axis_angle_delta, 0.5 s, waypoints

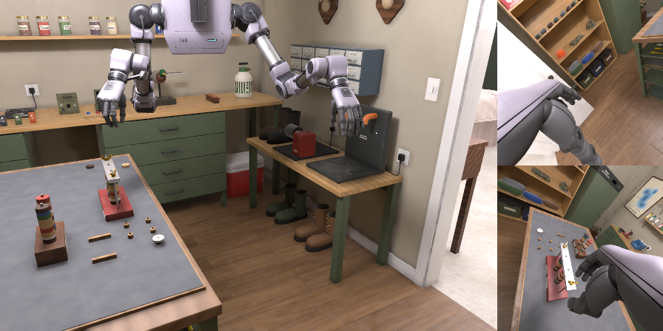R 412 -319 274, 0 1 -100, 92 -38 0, 40, tips 15 20 124, 23 74 125, 5 74 126, -11 40 66, -27 38 59. L 592 425 254, 0 0 -100, -100 0 0, 96, tips 15 12 123, 26 -105 124, 5 -106 125, -16 -106 122, -40 -102 103. Base. Camera 1714 -135 584, -91 20 -36, 21 98 0

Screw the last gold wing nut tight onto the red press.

done
